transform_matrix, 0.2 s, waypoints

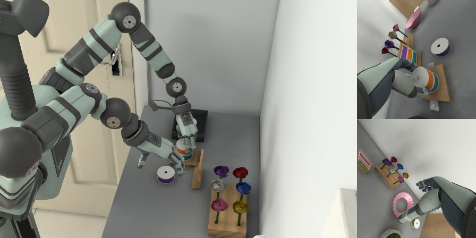R 411 -103 306, 0 0 -100, 100 0 0, 81, tips 13 -10 103, 18 89 104, 3 90 105, -11 90 102. L 466 232 61, 0 0 -100, -47 88 0, 50, tips 12 -8 105, 20 -70 105, 5 -70 105, -9 -36 47. Base. Camera 483 -871 1112, -3 76 -65, 100 4 1
right matrix: -0.001 1.000 -0.002 0.411 1.000 0.001 -0.002 -0.103 -0.002 -0.002 -1.000 0.306; gripper: 0.081; thumb: 0.013 -0.010 0.103; index: 0.018 0.089 0.104; middle: 0.003 0.090 0.105; ring: -0.011 0.090 0.102
left matrix: -0.882 -0.470 0.005 0.466 -0.470 0.883 0.001 0.232 -0.005 -0.002 -1.000 0.061; gripper: 0.050; thumb: 0.012 -0.008 0.105; index: 0.020 -0.070 0.105; middle: 0.005 -0.070 0.105; ring: -0.009 -0.036 0.047
base: 0.000 0.000 0.000

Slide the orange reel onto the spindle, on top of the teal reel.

right matrix: -0.001 1.000 -0.002 0.411 1.000 0.001 -0.001 -0.103 -0.001 -0.002 -1.000 0.306
left matrix: -0.883 -0.470 0.004 0.466 -0.470 0.883 0.001 0.232 -0.004 -0.001 -1.000 0.061; gripper: 0.051; thumb: 0.012 -0.007 0.105
